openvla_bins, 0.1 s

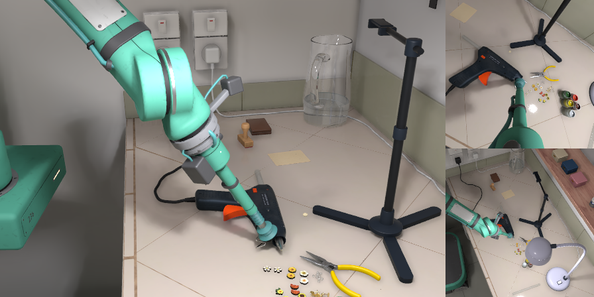R 72 134 793, 49 70 51, 71 1 -70, 40. Camera 498, -1 -90 -43

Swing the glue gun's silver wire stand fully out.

128 130 128 130 131 132 255
